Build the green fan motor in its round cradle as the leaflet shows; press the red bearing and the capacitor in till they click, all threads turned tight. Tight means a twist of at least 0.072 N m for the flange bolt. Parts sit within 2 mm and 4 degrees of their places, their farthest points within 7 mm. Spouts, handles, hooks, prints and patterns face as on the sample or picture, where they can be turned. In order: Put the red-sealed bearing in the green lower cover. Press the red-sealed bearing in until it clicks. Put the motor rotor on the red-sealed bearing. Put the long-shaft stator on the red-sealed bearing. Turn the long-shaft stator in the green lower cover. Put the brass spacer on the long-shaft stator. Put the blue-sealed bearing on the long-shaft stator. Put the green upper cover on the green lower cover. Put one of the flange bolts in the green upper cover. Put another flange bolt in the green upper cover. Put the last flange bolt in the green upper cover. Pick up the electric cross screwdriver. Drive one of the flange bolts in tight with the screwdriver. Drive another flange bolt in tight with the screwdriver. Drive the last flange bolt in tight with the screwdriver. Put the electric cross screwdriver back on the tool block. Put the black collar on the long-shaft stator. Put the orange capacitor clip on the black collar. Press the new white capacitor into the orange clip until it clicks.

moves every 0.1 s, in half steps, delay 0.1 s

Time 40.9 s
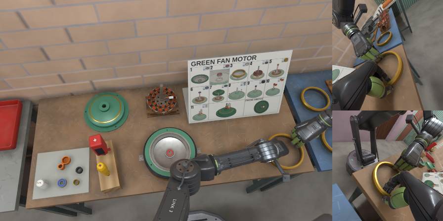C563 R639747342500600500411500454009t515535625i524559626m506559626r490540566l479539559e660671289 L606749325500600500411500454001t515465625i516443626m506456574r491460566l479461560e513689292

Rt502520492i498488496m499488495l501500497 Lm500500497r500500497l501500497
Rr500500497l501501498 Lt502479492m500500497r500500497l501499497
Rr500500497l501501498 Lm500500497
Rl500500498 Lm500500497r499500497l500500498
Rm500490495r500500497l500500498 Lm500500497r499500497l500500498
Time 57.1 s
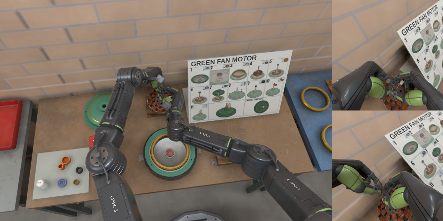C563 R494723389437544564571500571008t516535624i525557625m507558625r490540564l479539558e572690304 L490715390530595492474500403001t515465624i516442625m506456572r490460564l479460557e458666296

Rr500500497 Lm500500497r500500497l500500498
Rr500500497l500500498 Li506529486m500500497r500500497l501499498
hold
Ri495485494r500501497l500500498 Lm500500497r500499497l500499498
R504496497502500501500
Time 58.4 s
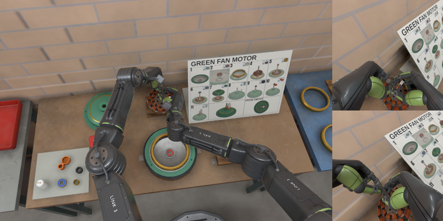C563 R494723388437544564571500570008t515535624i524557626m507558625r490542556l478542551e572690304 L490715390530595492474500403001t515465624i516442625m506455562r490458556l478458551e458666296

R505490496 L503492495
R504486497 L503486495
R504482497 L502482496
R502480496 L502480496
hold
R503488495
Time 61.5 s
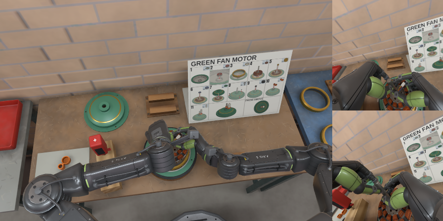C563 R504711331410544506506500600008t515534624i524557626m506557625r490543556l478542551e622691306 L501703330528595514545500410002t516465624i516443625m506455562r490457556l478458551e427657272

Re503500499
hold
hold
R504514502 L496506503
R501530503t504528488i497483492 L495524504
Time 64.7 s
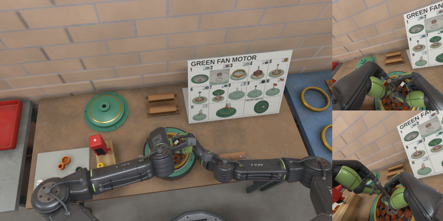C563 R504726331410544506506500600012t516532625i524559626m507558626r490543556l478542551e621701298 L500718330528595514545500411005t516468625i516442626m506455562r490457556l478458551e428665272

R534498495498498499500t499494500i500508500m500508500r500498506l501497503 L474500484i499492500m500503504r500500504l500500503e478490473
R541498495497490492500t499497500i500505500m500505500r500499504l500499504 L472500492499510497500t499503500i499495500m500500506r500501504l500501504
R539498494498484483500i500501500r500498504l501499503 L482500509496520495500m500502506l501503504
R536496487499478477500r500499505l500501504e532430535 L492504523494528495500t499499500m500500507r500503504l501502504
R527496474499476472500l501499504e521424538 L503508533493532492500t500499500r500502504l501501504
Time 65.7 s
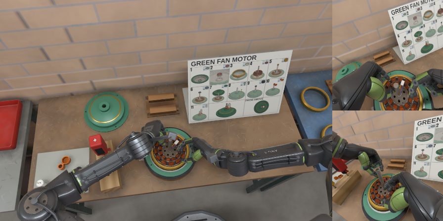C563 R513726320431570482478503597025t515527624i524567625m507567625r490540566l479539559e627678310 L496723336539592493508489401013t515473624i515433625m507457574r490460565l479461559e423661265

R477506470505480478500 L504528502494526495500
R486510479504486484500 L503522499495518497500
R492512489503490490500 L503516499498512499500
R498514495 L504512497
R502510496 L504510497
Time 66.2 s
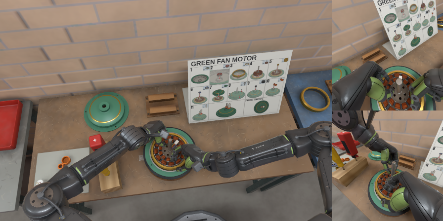C563 R508730313448581474463505593025t515527624i524567625m507567625r490540566l479539559e616670315 L496731337540589481487485402013t515473624i515433625m507457574r490460566l479461559e425663268

R504506497 L502506496
R503502499
hold
L503498499
hold
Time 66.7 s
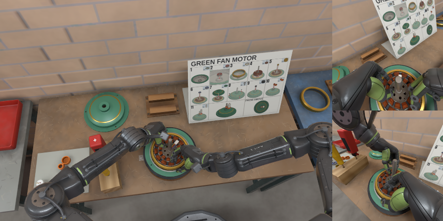C563 R508731313448582474462505592025t515527624i524567625m507567625r490540566l479539559e616672315 L496732337540590481487485402013t515473624i515433625m507457574r490460566l479461559e425664268

hold
R501498498
R500498500 L502498501
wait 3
R499512497 L502516501
R497524496 L501532503
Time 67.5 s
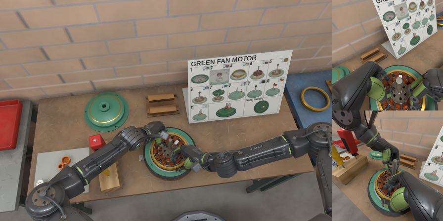C563 R508731313448582474462505592025t515527624i524567625m507567625r490540566l479539559e615672315 L496733338540590481487485402013t515473624i515433625m507457574r490460566l479461559e426664268

R499518497 L500524500
R504506500 L497508496
R519504508e511488501 L484506487497500501500
R532504517m499502502e525482500 L469506477i499497501
R539504529 L462506464
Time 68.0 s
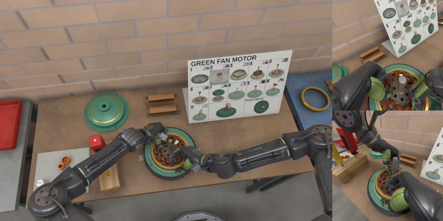C563 R508734314448581474462505592024t515527624i524567625m507565624r490540566l479539559e616673315 L495736338540590481487486402012t515473624i516435625m507457574r490460566l479461559e426665268

R538504540 L465508455i499497501
R529504552m499504502 L474508446
R520504556 L484508440e478490459
R504504556m499506503 L498508438
R492506554m500507503 L511508440
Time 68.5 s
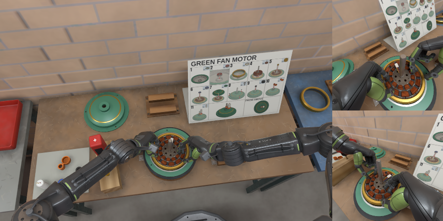C563 R516734325448581474462505592023t515527624i524567625m506562624r490540566l479539559e622668314 L488736327541590482487486402013t515473624i515433626m507456574r490460566l479461559e419663257

R479504550m500509504 L523510442497500501500
R469504542m500510504e454480514 L533508450
R464504531m500511504e451486513 L538508461
R467506519m500511504 L534508473
R477506510m501511504 L528508481
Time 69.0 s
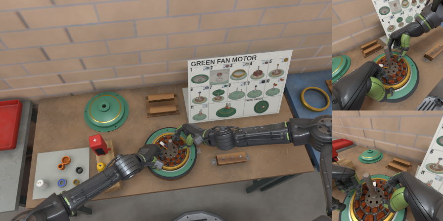C563 R509734337448581474462505592023t515527624i524567625m506563624r490540566l479539559e613663317 L494736315540590482487486402013t515473624i515434625m507456574r490460566l479461559e418664252

R485506503m501511504 L521508486
R493506501m501512504 L512508490
hold
Rm500512504 Li499498500
hold
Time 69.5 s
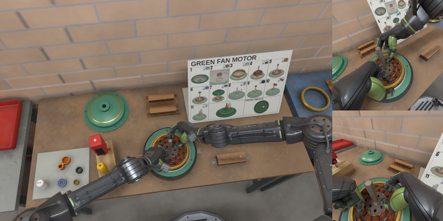C563 R506734339448581474462505592024t515527624i524567625m507565624r490540566l479539559e609663318 L498736313540590482487486402013t515473624i515434625m507456574r490460566l479461559e418666254

R498506499m500512504 L503508495
R489506499 L512508495
R479506501 L522506493
R478506500 L522506493
R483506498m500512504 L516508495
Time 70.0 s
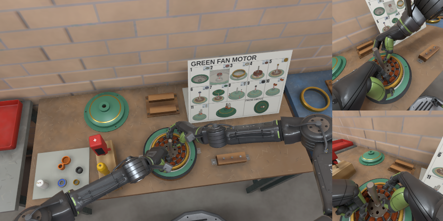C563 R503734339448581475462505592025t515527624i524567625m506566625r490540566l479539559e607663318 L500736313540590481487485402013t515473624i515434625m507456574r490460566l479461559e419667255

Li499497501
Rm500513505 L505506494
L503506495
Rt502499501
R499506497t503499501
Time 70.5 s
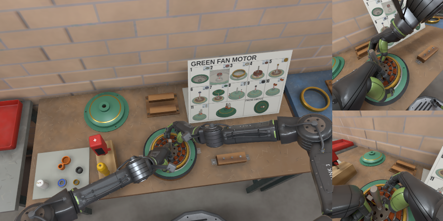C563 R501734339448581475462505592023t513528624i524567625m506566625r490540566l479539559e605663318 L502736313540590481487485402013t515473624i515434625m507456574r490460566l479461559e420667257

R501502498m500513504 L502502496i499496501
R503496499t504498501 L501496498
R507484499 L496484500
R513472500t502497500 L487470500
R531466496m500497499 L471464503i500501500e487470482
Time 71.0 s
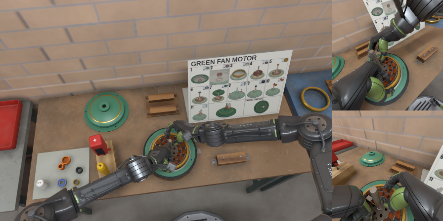C563 R502733339448582474462505592029t516528625i524567625m506576629r490540566l479539559e606662318 L502735313540589480487484402014t515473624i514431626m507456574r490460566l479461559e420667256

R550468486t499500500m500490497 L457468509i501502499e487470477
R566478465t498501500m500489496 L443480527i501503499e490474481
R568486443 L437488546
R538496423e548516487 L464494569
R503500413e507524495 L499500580
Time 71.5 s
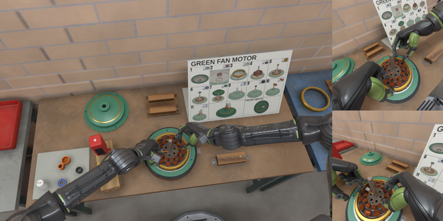C563 R515726333448582475462505593025t515527625i524567625m506567626r490540566l479539559e621659316 L489729319540589481487485402013t515473624i515434625m507456574r490460566l479461559e417660252

R477506423 L525504574
R465508441 L535508554
R469512459 L531512532
R482514475 L521514516500500500500
R494514490 L512514504
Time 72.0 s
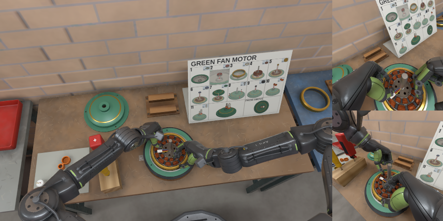C563 R510728315448582474462505592025t515527625i524567625m506567625r490540566l479539559e617667316 L493731337540589480487484402013t515473624i515434625m507456574r490460566l479461559e424662266

R500512496 L504512500
R501508498
hold
L502498496
hold
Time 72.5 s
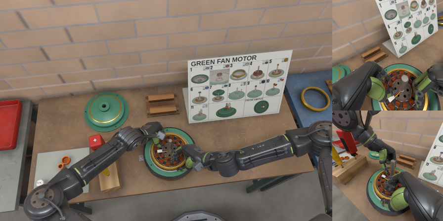C563 R509731314448582474462505592025t515527625i524567625m506567625r490540566l479539559e616670316 L494733337540589480487484402013t515473624i515434625m507456574r490460566l479461559e425664267

hold
hold
R503512499 L503512499
R503524499 L502526501
R504518497 L503520499
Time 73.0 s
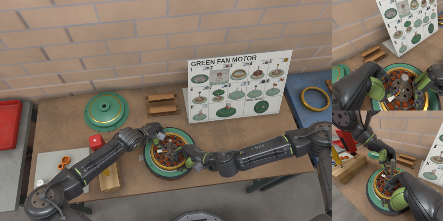C563 R509733314448582474462505592025t515527625i524567625m506567625r490540566l479539559e616670315 L494736337540589480487484402013t515473624i515434625m507456574r490460566l479461559e425664267

R506506501 L498508495
R519504510 L486506484i499497501
R531504523e521482499 L473506470i499496501
R534504538 L467506456
R530504550m499502502 L472508445i498497501
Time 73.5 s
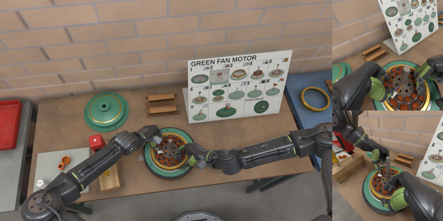C563 R513734317448581474462505592024t515527625i524567625m507564624r490540566l479539559e619671315 L490736334541589481487486402013t515473624i516434625m507456574r490460566l479461559e424665265

R520504558m499504502 L484508440
R505504559m499505503 L496510435
R490504558m500507503 L511510436e488498471
R478504551m500508504 L524510441i500502500e493498483
R471504539m500509504 L532510451497500501500
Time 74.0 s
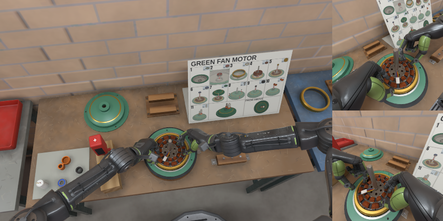C563 R514734333448581474462505592022t515527625i524567625m506562624r490540566l479539559e620665316 L489736320541590482487486402014t515473624i515432626m507456574r490460566l479461559e418664253

R471504525m500509504 L535510464i500501500
R475506514m500509504 L529508475
R481506506m500510504 L521508482
R491506500 L510508489i499499501
Rm500510504
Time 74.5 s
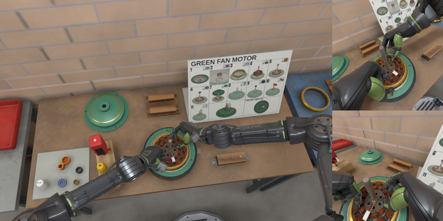C563 R508734338448581475462505592023t515527625i524567625m506564624r490540566l479539559e611662318 L496736314540590482487486402013t515473624i515435625m507456574r490460566l479461559e418665252

R499506497
Rm501510504 L501508494
R502506496 L498508495i499498500
R515506490m501511504e507498499 L486508502i499497500
R529506479m500510503 L471510512
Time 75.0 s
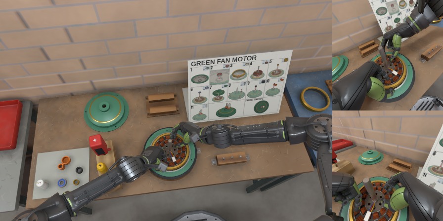C563 R508734338448581475462505592024t515527625i524567625m507566626r490540566l479539559e611663318 L496736314541589482487486402012t515473624i515435625m507456574r490460566l479461559e418665253

R536508469 L463508523
R537508460 L462506534496500503500i498494501
R530508452m499501501 L471506543
R519510447m498496500 L483506550i498492502
R506510440m498492499 L496506550i498490502
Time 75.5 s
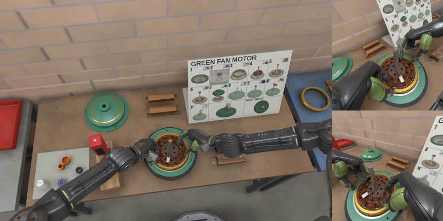C563 R516733330448582476463503593030t515527625i524567625m508578628r490540566l479539559e620665315 L488736323541589481487485402010t515473624i516439624m507456574r490460566l479461559e418663254

R494510438m498491499e496518498 L505504546i498488502
R486510445m499490499 L513506536i498487502e517500536
R483508455496498498500m499491499 L514508525
R485508468m499492499 L512508515i498491502
R491508479m500494499 L509508509
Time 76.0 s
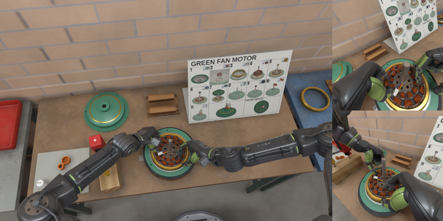C563 R514734318448582476462504593025t515527625i524567625m506567626r490540566l479539559e621669315 L490736334540590481487485402013t515473624i515435625m507456574r490460566l479461559e422664263

R495506488
hold
Rm499500500
Rm500501501 Li498489501
L501508498
